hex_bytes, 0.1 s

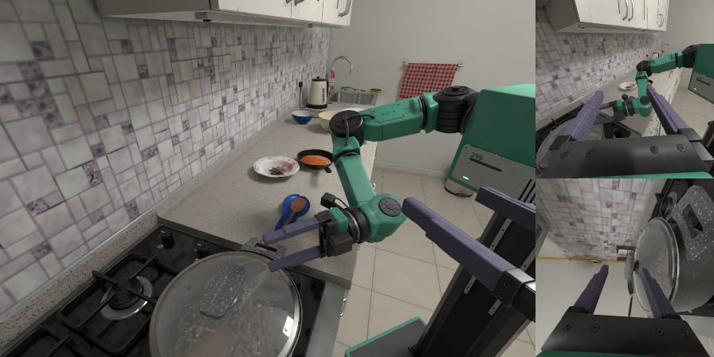R 5 335 317, -95 13 -29, 12 99 4, 59. L 187 151 205, -21 7 98, 98 0 21, 80. Camera 540, -1 50 87, 100 1 0

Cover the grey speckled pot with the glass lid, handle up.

80876375B7128027F4181800800801800800800000
